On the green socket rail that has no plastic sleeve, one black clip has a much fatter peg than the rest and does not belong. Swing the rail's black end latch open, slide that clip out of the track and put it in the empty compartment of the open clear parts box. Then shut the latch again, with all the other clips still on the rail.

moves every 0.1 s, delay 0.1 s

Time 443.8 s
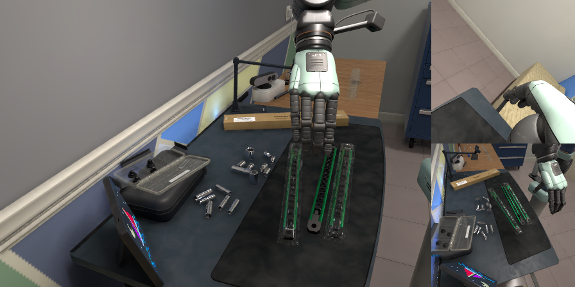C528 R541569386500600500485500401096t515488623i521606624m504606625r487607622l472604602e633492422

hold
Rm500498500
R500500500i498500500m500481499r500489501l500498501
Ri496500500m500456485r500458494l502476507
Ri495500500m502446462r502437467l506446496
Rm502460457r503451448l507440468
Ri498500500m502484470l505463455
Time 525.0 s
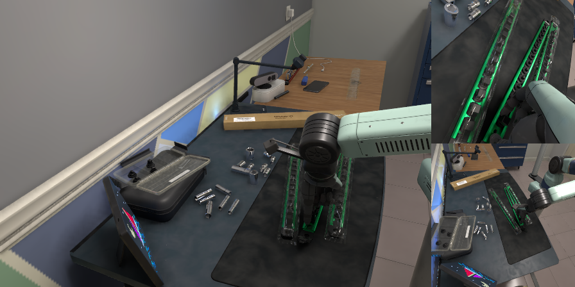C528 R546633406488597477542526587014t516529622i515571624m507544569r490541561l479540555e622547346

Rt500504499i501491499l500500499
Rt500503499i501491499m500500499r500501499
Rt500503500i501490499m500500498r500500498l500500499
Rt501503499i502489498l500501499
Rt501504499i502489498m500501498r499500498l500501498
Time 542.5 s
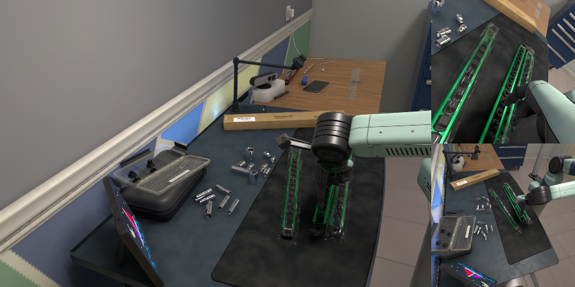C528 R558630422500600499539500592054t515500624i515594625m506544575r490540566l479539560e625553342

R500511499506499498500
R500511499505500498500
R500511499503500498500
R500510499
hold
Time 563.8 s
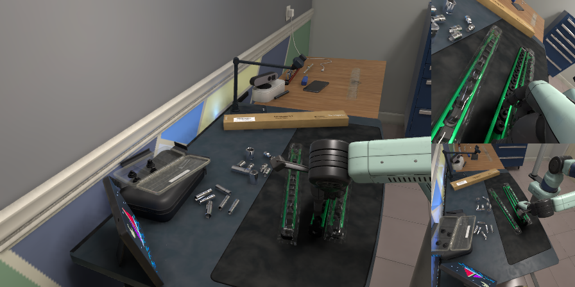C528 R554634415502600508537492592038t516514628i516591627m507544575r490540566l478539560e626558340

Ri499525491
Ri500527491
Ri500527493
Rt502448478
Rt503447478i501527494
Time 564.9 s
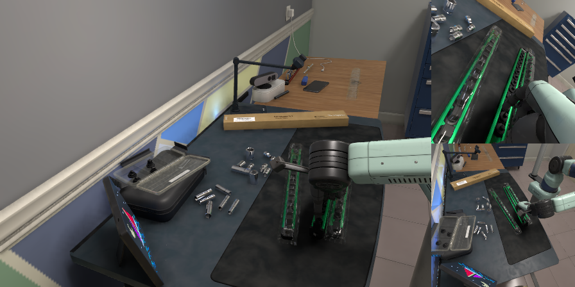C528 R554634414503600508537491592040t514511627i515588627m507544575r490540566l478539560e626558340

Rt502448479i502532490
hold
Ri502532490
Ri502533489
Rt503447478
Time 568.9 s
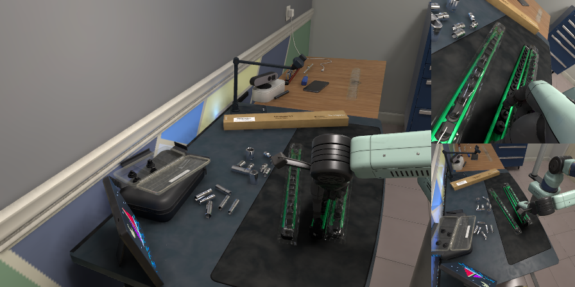C528 R554634414500600503536497593041t517512628i515592627m507544575r490540566l478539560e627555340

Rt510445477
hold
Ri505542479
Rt509445477
hold
Rt508445477
Rt507445477
Rt506446477
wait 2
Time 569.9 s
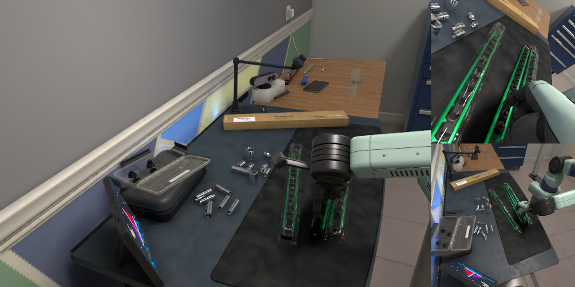C528 R554634414500600503537497593041t517512628i515592627m507544575r490540566l478539560e626555340

Rt507446477
Rt508446477
hold
Rt508446478
Rt509446478
hold
Rt509446478
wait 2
Rt508447479
Rt507447479
hold
Rt506447479
hold
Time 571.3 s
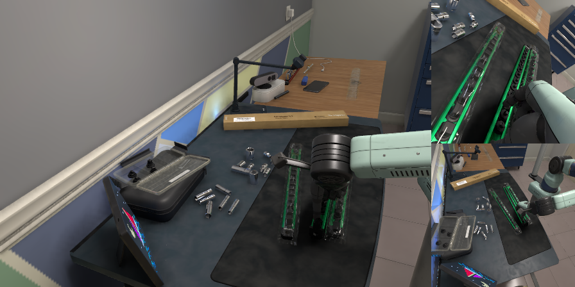C528 R554634414500600503536497593041t517512628i515593627m507544575r490540566l478539560e627555340

Rt505447479
hold
Rt504447479
hold
hold
Rt504447479
Rt503447479
Ri506541479
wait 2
R501518497
R501519495494501501500t503447479
R500519493
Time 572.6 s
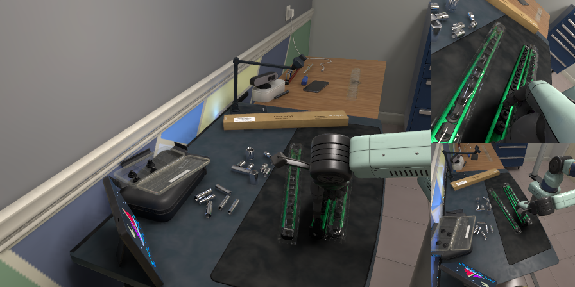C528 R554634414500600503537497593042t516512628i515593627m507544575r490540566l478539560e626555340

R500519491t502447479
R499519490
R498519489495500501500
R498519490
Rt501443479i504536480
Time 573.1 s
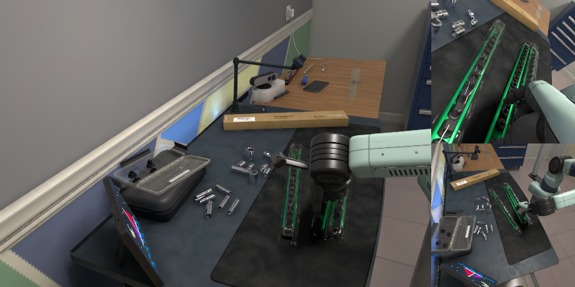C528 R554634412500600501538499592039t516517628i517599626m507544575r490540566l478539560e626554341

hold
Ri503534481
Rt502441480i503534481
hold
Rt503441480
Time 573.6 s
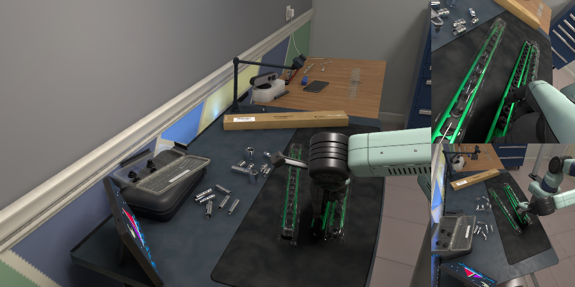C528 R553634412499600500538500592043t516515628i516603625m507544575r490540566l478539560e626554341

Ri503532481
Ri502527483
Rt503457481
Ri502526484
Ri502525485
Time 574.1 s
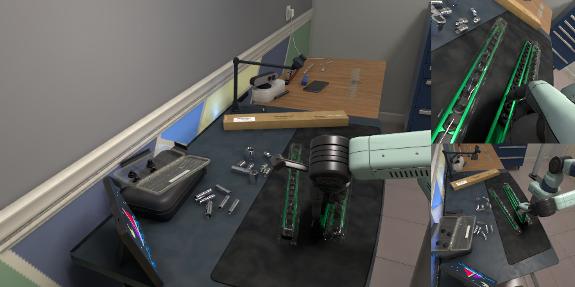C528 R553634411499600500538500593057t515503627i516606624m507544575r490540566l478539560e626554341

Ri502525485
Ri502524486
Rt503457481
Rt504457480i502524486
Rt504457480i501524486
Rt504457480i501523487
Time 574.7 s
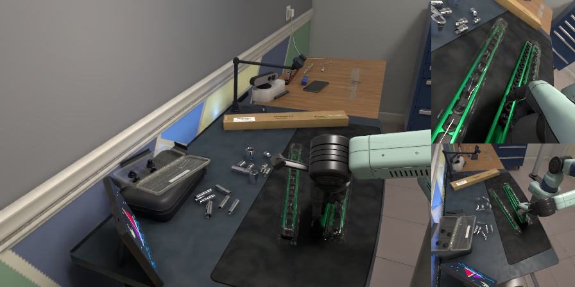C528 R553634411499600500537500593058t515502627i516605624m507544575r490540566l478539560e626555341

hold
hold
hold
Ri501523487
hold
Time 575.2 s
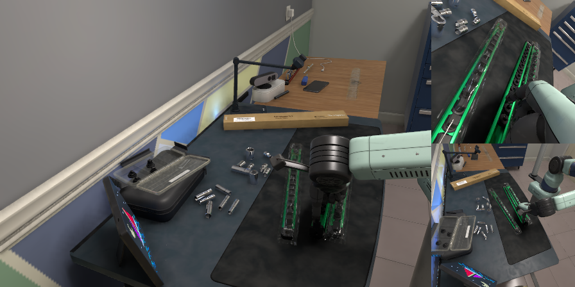C528 R553634411499600501537500593058t515501626i515604624m507544575r490540566l478539560e626555341

hold
hold
Rt504464485i501519490
R502516497t501487496i500502499
R502516498497501500500t500493498i500498501
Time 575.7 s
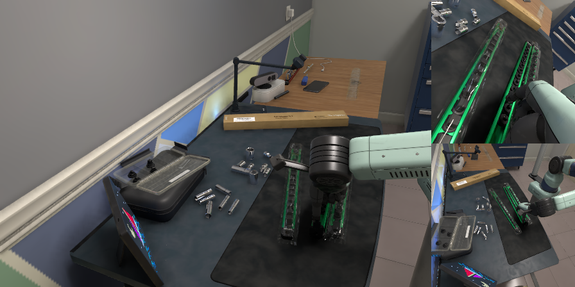C528 R553634411499600501537500593058t515501626i515605624m507544575r490540566l478539560e626555341

R502516499t500495498i499495501
R503516501i500495501
R504515502498500500500i500496502
R504515503t501501500i500489503m500500499
R504514503t501496499i500492501
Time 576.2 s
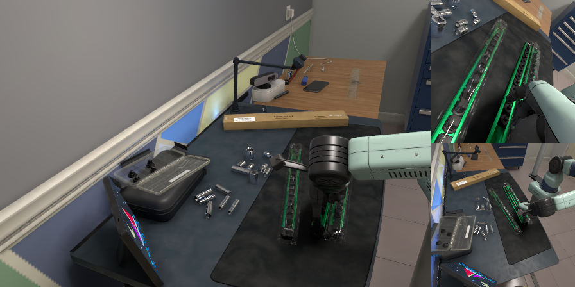C528 R553634412500600502537498593059t514500625i514604624m507544575r490540566l478539560e626555340

R503512502t501496499i501492501
R503510502496501500500t502495499i501491501
R502507502496501500500m500500501
R501504502i501491502
R501501501497501501500t502498500i501491502
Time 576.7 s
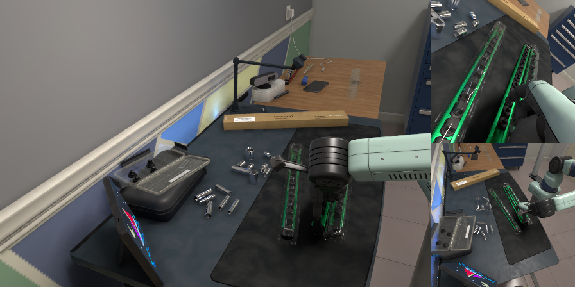C528 R553634413501600503537496593061t514496624i515599624m507544574r490540566l478539560e626556340

R501497501i501492502
R501493501t502500501i501493502
R500486502497501501500t501501501
R501480502497501501500t500502500i500502500
R500473500497501501500t499502500i500505499e505485504
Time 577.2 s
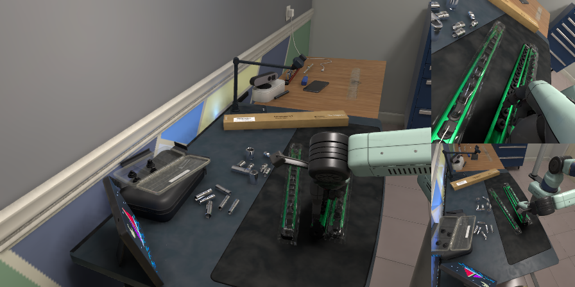C528 R554631413500600501538499593058t516495625i516591627m507544575r490540566l478539560e626552342

R500470497t499504500i500500499
R497469493t499505500
R496471491i500497500
R496480493t499500500i499500500
Rt500506500i500493500m500500499r500500499l501500499
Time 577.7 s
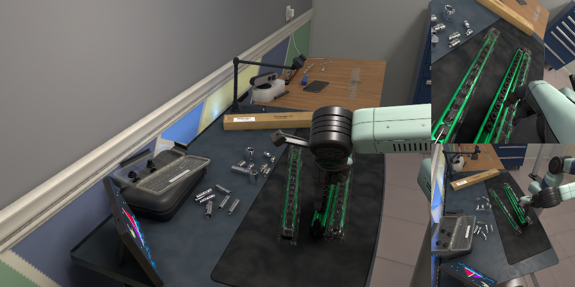C528 R553620411500600499538501592052t515501625i516592626m507544575r490540566l478539560e629547343

Rt500502500i500499500l501500500
Rt500507500i500494500l500500499
Rt500499500i500503500l500500501
Rm500500501r500500501
R500501499500498500500t500510500i500490500
R500502497500495500500t500511500i500490500
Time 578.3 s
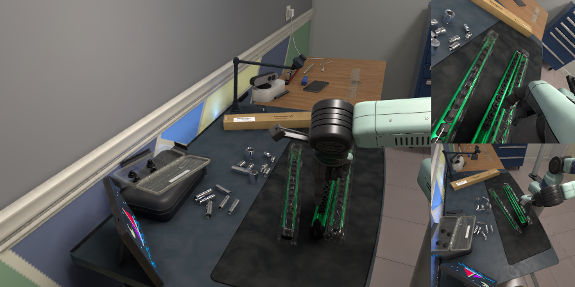C528 R552618410500600499538501592048t515504625i515590626m507544574r490540566l479539560e629547343

R499503495500489500500t500510500i500491500
R498504493500484501500t500509500i500488500
R498505492500480501500t500509500i500488500
R498506491500478501500t500509500i500493500
R498506491500477500500t500503499i500493499m500500499r500500499l500500499
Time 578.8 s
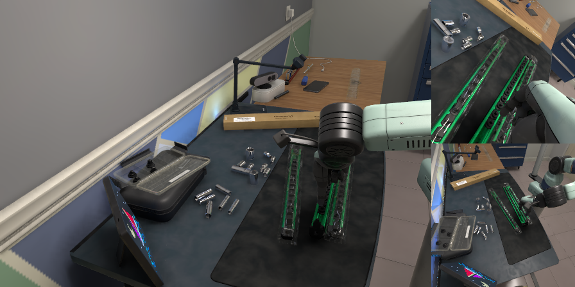C528 R552620408499600499520502598020t515521625i515569626m507544575r490540566l479539560e635544342

R497506491500477500500t501514496i502483495m500500497r500500497l500500498
R497506491500476500500t500503499i500495499m499500500r500500499l500500499
R497506491500477501500t501510498i501493498m500500499r500500499l500500499e518491500
R498506491500477501500t500496502i499509502m500500501r500500502l500500501
R498506491500477501500m500500501
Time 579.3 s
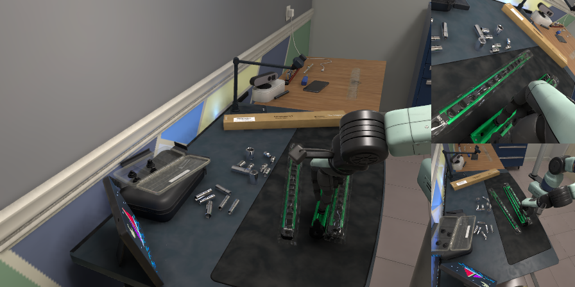C528 R551622404500600498487502599004t516532623i516558623m506544573r490540565l478539559e642540342

R498506491500477501500r500500501
R497506490500477501500
R498506490501477500500
R497506491501477500500
R498506491500477500500
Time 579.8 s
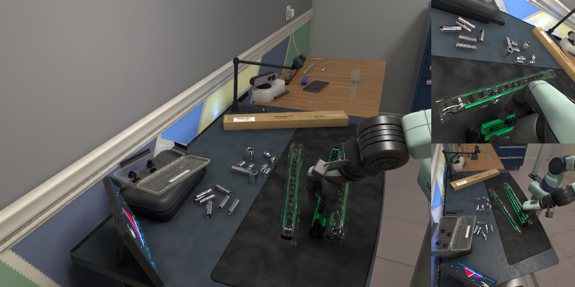C528 R550625401500600498455501589013t515527624i516566625m506544574r490540566l478539560e647533345

R497506491500477501500
R498505492500479501500
R498504493500482501500
R499503495500488501500
R499502497500493500500
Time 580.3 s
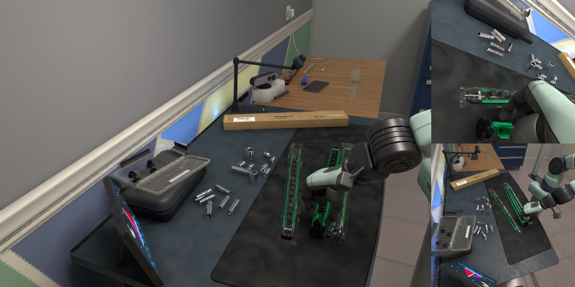C528 R549627397500600499430501572013t515527625i516566625m506544574r490540566l478539560e647524351

R500501499
hold
hold
R500506501
R500512501
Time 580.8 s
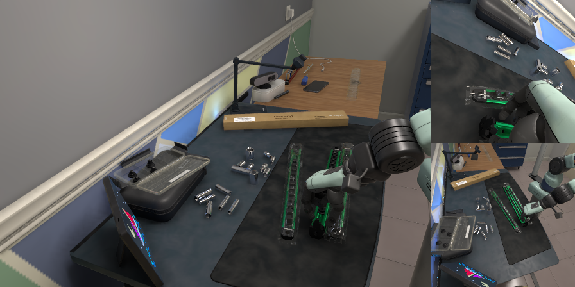C528 R549627397500600499428501569013t515527625i516566625m506544574r490540566l478539560e647523352

R500515501
R500515500
R500511499
R500509499
hold
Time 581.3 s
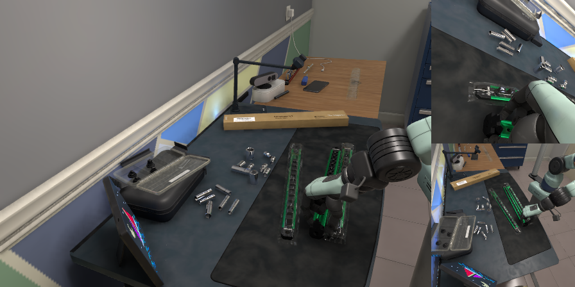C528 R549633397500600499428501569013t515527625i516566625m506544574r490540566l478539560e644526351

hold
hold
Rt500506500i500497500
hold
Rt500506500i500496500
